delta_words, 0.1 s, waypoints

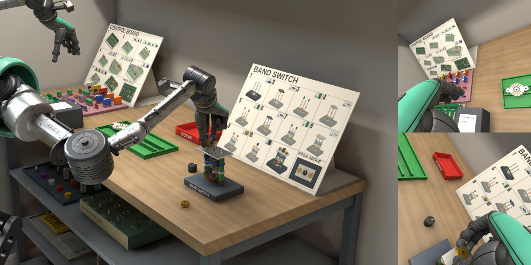R 24 550 1439, -1 100 -1, 34 1 94, 13, tips 17 35 124, 23 62 125, 5 63 125, -10 40 61, -21 40 55. L -422 397 1798, 0 100 0, -39 0 -92, 96, tips 15 12 123, 21 -106 124, 4 -106 125, -13 -107 122, -28 -104 102. Base. Camera 1525, 0 34 94, 100 -1 0

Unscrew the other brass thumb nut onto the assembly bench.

R right 1 away 1 ccw 29 close 13t499514495i499494498m501494498r500500498l500500498 L right 0 B500501500
